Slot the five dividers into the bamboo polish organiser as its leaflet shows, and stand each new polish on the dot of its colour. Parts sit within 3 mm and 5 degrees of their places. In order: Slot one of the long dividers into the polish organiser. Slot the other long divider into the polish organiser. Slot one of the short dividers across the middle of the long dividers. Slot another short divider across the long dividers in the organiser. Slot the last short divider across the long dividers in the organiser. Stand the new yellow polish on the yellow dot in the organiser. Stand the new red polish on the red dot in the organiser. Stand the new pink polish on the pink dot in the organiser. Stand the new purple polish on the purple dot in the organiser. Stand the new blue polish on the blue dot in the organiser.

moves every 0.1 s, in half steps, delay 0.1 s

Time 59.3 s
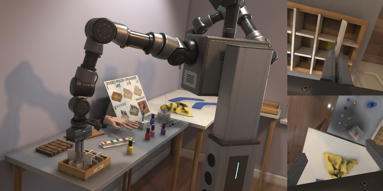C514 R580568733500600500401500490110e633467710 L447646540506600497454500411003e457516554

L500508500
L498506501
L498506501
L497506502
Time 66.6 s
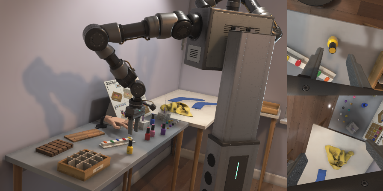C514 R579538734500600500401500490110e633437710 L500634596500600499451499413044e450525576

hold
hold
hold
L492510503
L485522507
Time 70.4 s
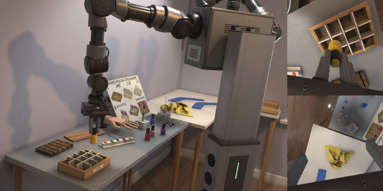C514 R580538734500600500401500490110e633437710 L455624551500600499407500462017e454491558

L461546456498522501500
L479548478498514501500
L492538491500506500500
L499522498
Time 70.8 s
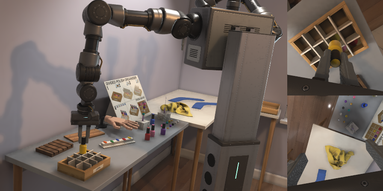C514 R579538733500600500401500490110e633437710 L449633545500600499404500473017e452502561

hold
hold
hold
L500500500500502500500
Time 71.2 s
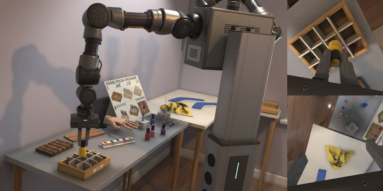C514 R580538734500600500401500490110e633437710 L449634545500600499404500473017e452503562

hold
hold
L501522502
L501546502
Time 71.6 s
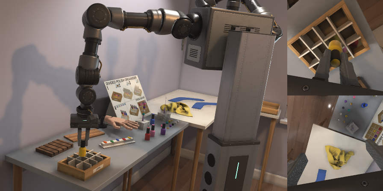C514 R579538734500600500401500490110e633437710 L449635545500600499403500474017e452505562

L501552502498500501500
L500542500
L500532500
L502522499
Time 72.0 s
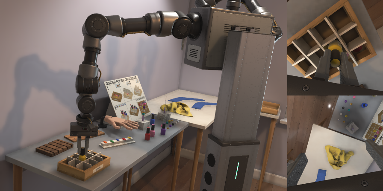C514 R579538734500600500401500490110e633437710 L449645545500600499403499474017e451515566

L502512499
L503508501
hold
L500502500500500500512
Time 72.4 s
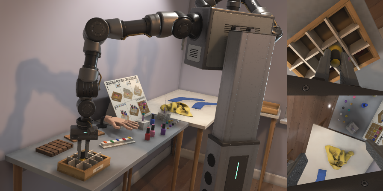C514 R580538734500600500401500490110e633437710 L449647545500600499403499474017e452518566

hold
hold
hold
hold
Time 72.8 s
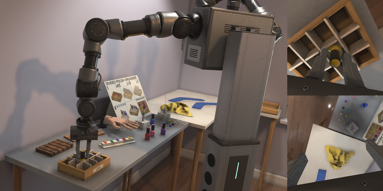C514 R579538734500600500401500490110e633437710 L449647545500600499403499474029e452518566

hold
L500480500
L501462502
L504452507500506500500
L512456516500514500500
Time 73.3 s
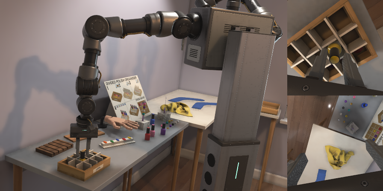C514 R579538734500600500401500490110e633437710 L449642545500600499403499474029e451511564

L524462537500524500500
L539472558502532499515
L551478577502538499500
L557482587500538500500
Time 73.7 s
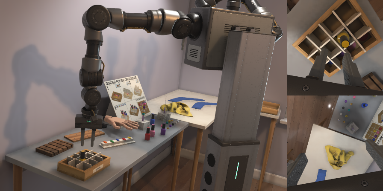C514 R579538733500600500401500490110e633437710 L455635554500600499400499493037e452502562

L563486595500538500500
L563488595500538500500
L565490596499538498500
L563492595499538498500
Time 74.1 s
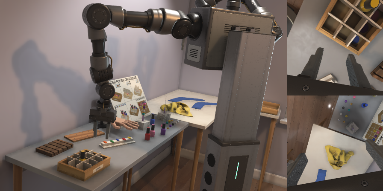C514 R580538734500600500401500490110e633437710 L468632573499600499402499520044e451502563

L564494597502536499500
L563494595502536499500
L564496594500536500500
L564496594500536500500
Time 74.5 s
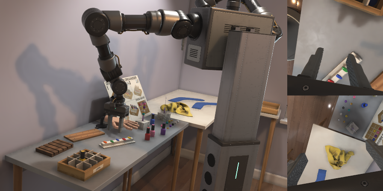C514 R579538734500600500401500490110e633437710 L481631593500600500411500546044e449512570

L564498597500536500500
L565498599500536500500
L565500599499536498500
L563500595499536498500
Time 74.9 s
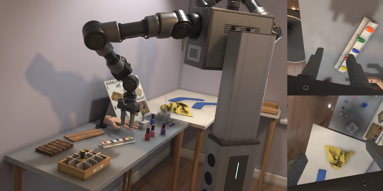C514 R579538733500600500401500490110e633437710 L495630613500600500426500567044e449528586

L564500597500538500500
L564502594500538500500
L563506592498538501500
L558510584498538501500e542534637
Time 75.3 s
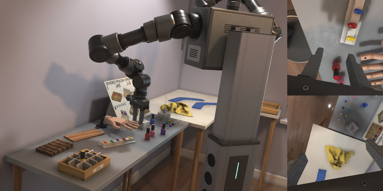C514 R579538734500600500401500490110e633437710 L508630633500600500446500584044e455542613

L548512572500534500500e537514614
L538514556500530500500e533510586
L524516534500524500500
L513514518500518500500
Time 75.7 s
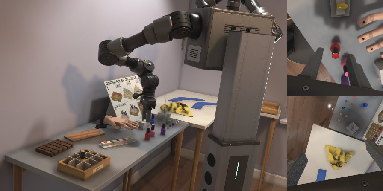C514 R580538734500600499401500490110e633437710 L517633647500600500468500595044e461545632

L506510506
hold
hold
hold
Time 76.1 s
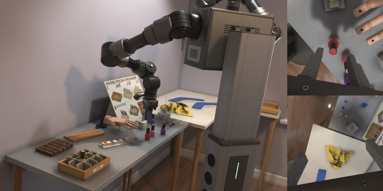C514 R579538734500600500401500490110e633437710 L518635648500600500473500596044e462545633

L507510500
L512524500
L513538499
L507544500
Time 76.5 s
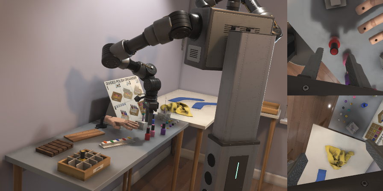C514 R580538734500600500401500490110e633437710 L520639648500600500473500596044e464549632

L504546500
L503542501
L500534500
L500524500
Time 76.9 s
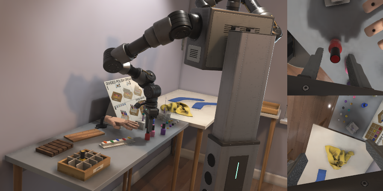C514 R579538734500600500401500490110e634437710 L520648648500600500473500596044e466553630

L500514500
hold
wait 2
L500500500500500500460
L500500500500500500460
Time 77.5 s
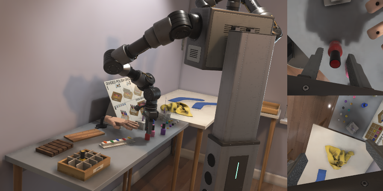C514 R580538734500600500401500490110e633437710 L520650648500600500473500596044e466554629

L500500500500500500460
L500498500500500500470
hold
hold
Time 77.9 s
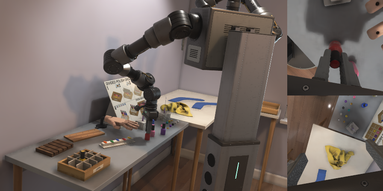C514 R579538734500600500401500490110e633437710 L520650648500600500473500596017e466554629

L500490500
L500474500
L497452495500498500500
L491432486500494500500
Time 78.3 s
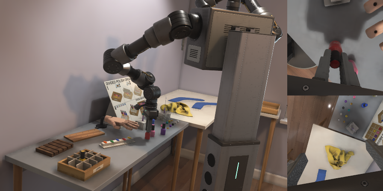C514 R579538734500600500401500490110e633437710 L520646648500600500473500596017e465552630

L476424470500490500500e469452491
L461426449498486501500e455444467
L446436430498484501500e448442433
L437448419500482500500e449442400
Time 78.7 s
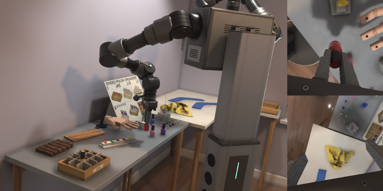C514 R580538734500600499401500490110e633437710 L514631641500600500465500594017e457541623

L435460416500482500500e449438378
L433468412500484500500
L433474412500484500500
L432480411500484500500
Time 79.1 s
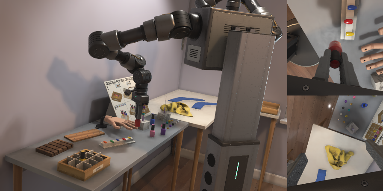C514 R579538734500600499401500490110e633437710 L501623623500600500454500589017e448527595

L431484413500484500500
L430486412500484500500
L430488412500484500500
L430490412500484500500
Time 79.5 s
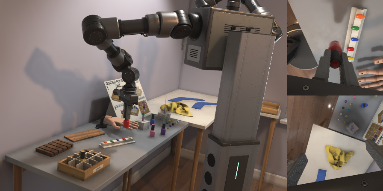C514 R579538733500600499401500490110e633437710 L486620605500600500444500583017e449509570

L430492412500484500500
L430494412500484500500
L432498411500484500500e526446451
L432498411500484500500
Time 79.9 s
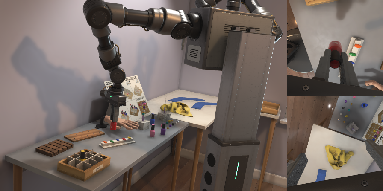C514 R580538734500600499401500490110e633437710 L472619587500600499435501576017e454494558

L430500412500484500500
L432502411500484500500
L429502410500482500500
L431504413501482502500
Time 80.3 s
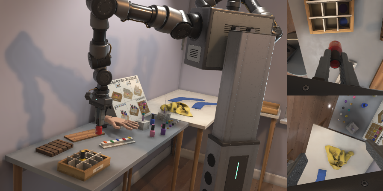C514 R579538733500600500401500490110e633437710 L457619568501600500427500568017e457488553

L430506412499482503500
L433510412498484501500
L436514417500484500500
L445516428500484500500e493532504
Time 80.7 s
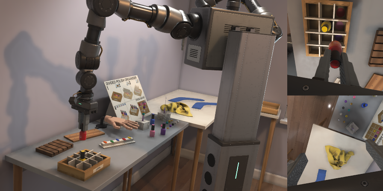C514 R580538734500600500401500490110e633437710 L441621548500600500418500557017e457490553

L461520449500486500500e490536511
L477526472498488501500e485538521
L490524488e486532523
hold
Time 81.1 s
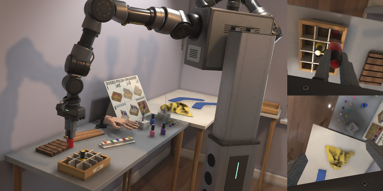C514 R579538733500600500401500490110e633437710 L435626541500600500413500550017e454497557

hold
L502498499
hold
hold
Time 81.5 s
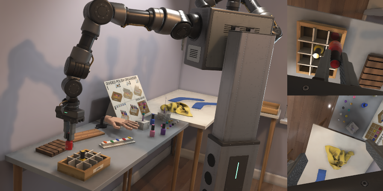C514 R579538734500600500401500490110e633437710 L435626541500600499413500550017e454498557

hold
L498514501
L498530501502500499500
L500542500
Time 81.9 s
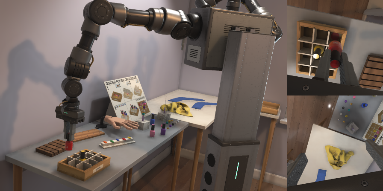C514 R580538734500600500401500490110e633437710 L435628541500600500413500550017e453501559

L500546500
L502546499
L502546499e499554522
L502542499e503548512
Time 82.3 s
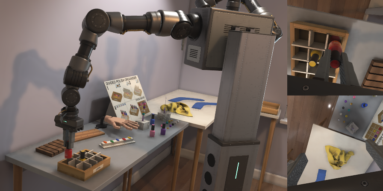C514 R579538734500600500401500490110e633437710 L435638541501600500413501550017e451513565

L503540498e505548504
L501532502e505536504
L500522500e504524500
L500514500
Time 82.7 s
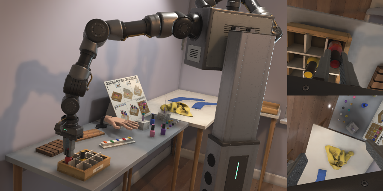C514 R579538734500600500401500490110e633437710 L435645541501600500413500550017e452520566

L500508500
L498502501
L500502500500498500512
hold
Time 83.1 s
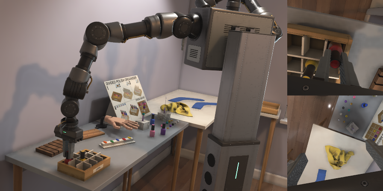C514 R580538734500600500401500490110e633437710 L435647541501600500413500550017e453522566

L500502500500500500500
hold
hold
hold
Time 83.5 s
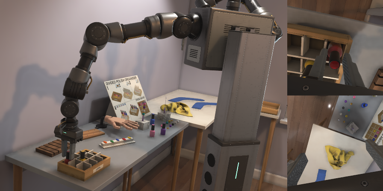C514 R579538734500600500401500490110e633437710 L435647541501600500413500549029e453522566

hold
hold
L500482500
L501462502
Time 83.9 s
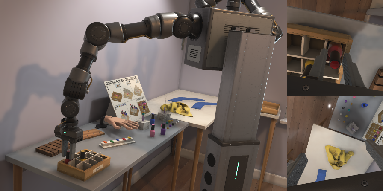C514 R579538734500600500401500490110e633437710 L435645541501600500413500550029e452521566

L504452507500506500500
L513454518500514500500
L530464540500522500500
L548472564500530500515
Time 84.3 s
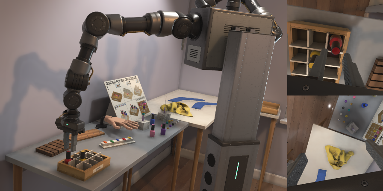C514 R580538734500600500401500490110e633437710 L438637545500600500418500557029e451508564

L560480583500534500500
L564482590500534500500
L566486593500532500500
L569490594500532500500
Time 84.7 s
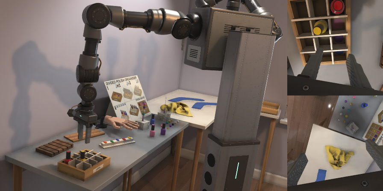C514 R579538734500600500401500490110e633437710 L451633562500600500434500575044e452500562

L570492595499532498500
L569492594499532498500
L566494593500530500500
L568494596502530499500
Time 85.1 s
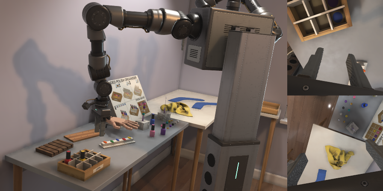C514 R579538734500600500401500490110e633437710 L465632582500600499453500588044e451503564

L568494596502528499500
L568496592500528500500
L569496594500528500500
L567496595500530500500
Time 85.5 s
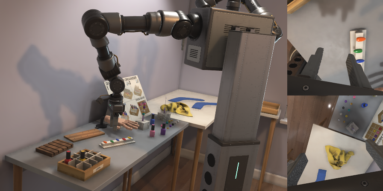C514 R580538734500600500401500490110e633437710 L479631601500600500472500596044e449513571

L567498595500530500500
L568498596500530500500e498578591
L570498595500530500500e505578608
L567498595498530501500e510574621
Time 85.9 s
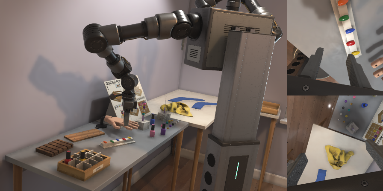C514 R579538734500600500401500490110e633437710 L493630621500600500493500600044e449528588

L569500594498530501500e521572631
L569502594500530500500e532562633
L569502594500530500500e538544642
L569502594500532500500e543520650
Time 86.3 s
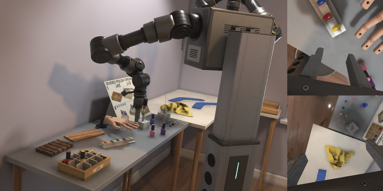C514 R579538734500600500401500490110e633437710 L507630641500600500515500599044e455541616

L567504595498534501500e551504652
L565508591498534501500e557492642
L559512581500532500500e557496613
L549514566500528500500
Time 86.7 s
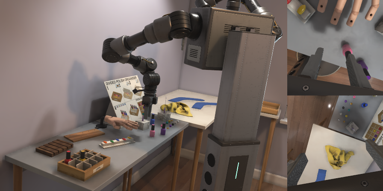C514 R580538734500600499401500490110e633437710 L520632660499600500538500593044e466541644

L534516542500522500500
L518514524502516499500
L505510508502510499500
hold
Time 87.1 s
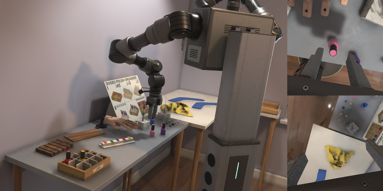C514 R580538734500600500401500490110e633437710 L525635666500600500549500587044e471543650

hold
hold
L508510495
L514522489
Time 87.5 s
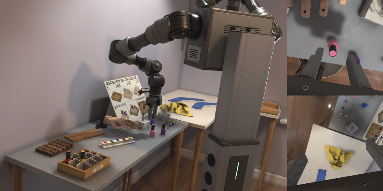C514 R580538734500600500401500490110e633437710 L525635666500600500549500587044e471543650

L516536488
L512544490
L507546496
L502542499
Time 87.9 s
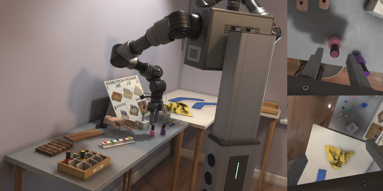C514 R580538734500600500401500490110e634437710 L528644664500600500550500587044e474549648

L500534500500500500500
L502526499
L500514500
hold
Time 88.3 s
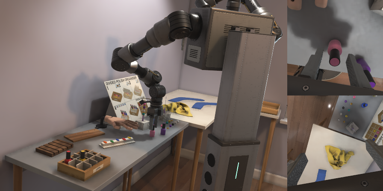C514 R580538734500600500401500490110e634437710 L528650664500600500550500587044e475552647

L500500500
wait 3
L500500500499500498460
L500500500499500498460
L500500500500500500461
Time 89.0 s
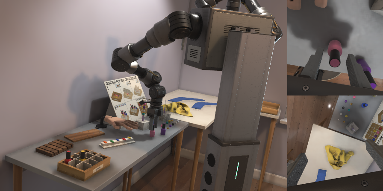C514 R580538734500600500401500490110e633437710 L528650664500600500550500587032e475552646

hold
hold
hold
L500496500
L500480500
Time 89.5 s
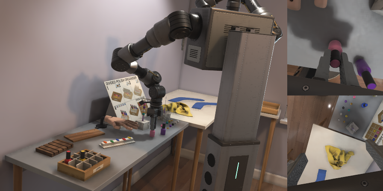C514 R580538734500600500401500490110e633437710 L528650664500600500550500587017e475552647

L499460498
L491440489
L481426474e471452502
L466424453
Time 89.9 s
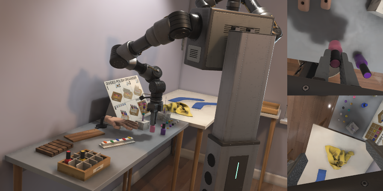C514 R580538734500600499401500490110e633437710 L526638661500600500550500587017e471546647

L449430435
L437444419
L434456414
L432466408
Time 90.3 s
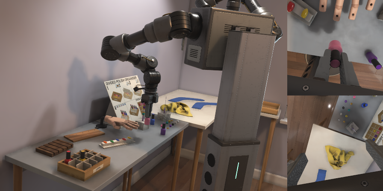C514 R579538734500600499401500490110e633437710 L514626646500600500550500587017e458536633

L432474408
L431478406
L431482409
L429486407
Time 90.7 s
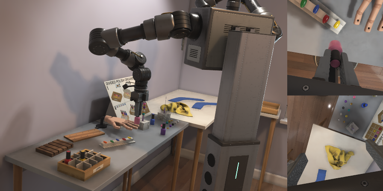C514 R579538734500600499401500490110e633437710 L500621627500600500550500587017e448527604

L429488407
L431490409
L428492408
L428494408500500500500
